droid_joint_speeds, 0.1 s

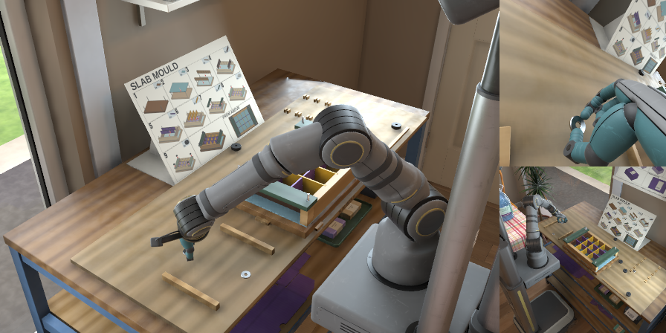R joints -57 35 -18 97 -35 52 109, 462 233 36, 1 1 -100, 72 -70 0, 8, tips 14 24 90, 15 53 91, 5 37 55. Torso joints 541. Base. Camera -187 883 879, 49 -67 -56, -81 -59 -1

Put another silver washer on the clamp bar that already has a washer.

[-0.11, -0.45, -0.20, 0.48, 0.15, 0.41, 0.58, 1.00, 0.000, 0.000, 0.000, 0.000, 0.000, 0.000, 0.000, 0.000, 0.000, 0.000, 0.000, 0.000, 0.00]
